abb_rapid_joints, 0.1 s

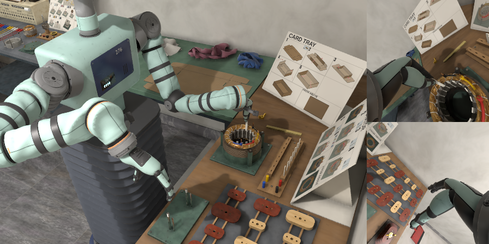R joints 52 88 -35 120 98 -86 74, 457 -325 1165, 0 0 -100, 100 0 0, 81, tips 13 -10 103, 18 89 104, 3 90 105. L joints 28 -7 2 95 18 -163 150, 443 273 950, 0 10 -100, 9 -99 -10, 0, tips 13 -33 105, 14 -45 106, 5 -37 60. Torso joints 344. Base. Camera 835 -728 1765, -45 65 -61, 85 52 -7
T_ROB_R: MoveAbsJ [51.6,88.1,-34.8,120.0,97.8,-86.1,73.6], vmax, fine, tool0;
T_ROB_R: g_MoveTo 80.6;
T_ROB_R: Set_thumb [12.6,-10.4,103.3];
T_ROB_R: Set_index [17.8,89.0,104.3];
T_ROB_R: Set_middle [3.4,89.6,105.3];
T_ROB_L: MoveAbsJ [27.8,-6.8,1.9,94.7,18.3,-162.6,150.0], vmax, fine, tool0;
T_ROB_L: g_MoveTo 0.0;
T_ROB_L: Set_thumb [12.9,-33.4,105.0];
T_ROB_L: Set_index [14.1,-44.5,105.9];
T_ROB_L: Set_middle [5.2,-36.8,59.8];
Set_torso [343.9];
Set_base [0.0,0.0,0.0];

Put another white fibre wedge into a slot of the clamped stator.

T_ROB_R: MoveAbsJ [51.5,88.2,-34.7,120.0,97.8,-86.1,73.6], vmax, fine, tool0;
T_ROB_R: Set_thumb [12.6,-10.3,103.3];
T_ROB_L: MoveAbsJ [27.3,-6.0,1.7,94.7,18.6,-161.8,149.6], vmax, fine, tool0;
T_ROB_L: Set_thumb [13.5,-36.9,104.0];
T_ROB_L: Set_index [14.0,-41.2,105.1];
T_ROB_L: Set_middle [5.2,-36.7,60.0];
Set_base [0.1,0.0,0.0];
